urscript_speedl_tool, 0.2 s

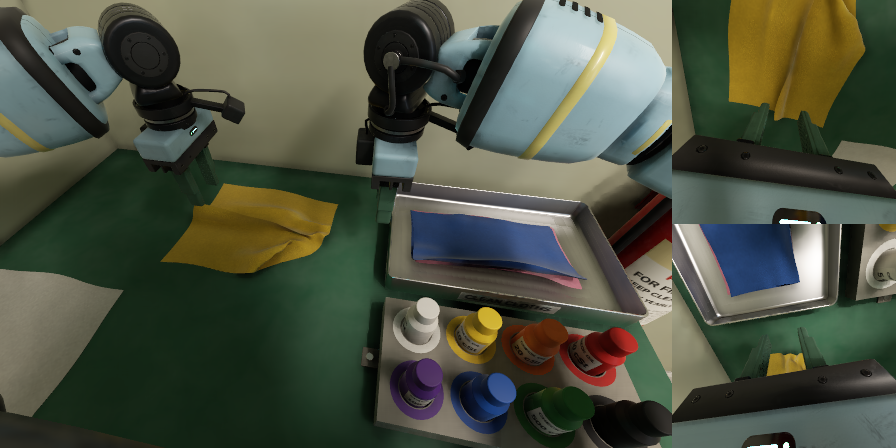R 71 302 312, 0 100 -1, -12 -1 -99, 39. L -218 316 363, 0 100 0, -18 0 -98, 41. Base. Head 10 48. Camera 398, 0 74 67, 100 0 0

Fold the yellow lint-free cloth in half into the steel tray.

speedl(in_tool([-0.192, -0.004, 0.047, 0.00, 0.01, 0.08]), a=5) # right
rq_move(172) # right
speedl(in_tool([-0.006, -0.003, 0.036, 0.00, 0.00, 0.00]), a=5) # left
rq_move(160) # left
set_base([0.000, 0.000, 0.00])
set_head([0.00, 0.00])
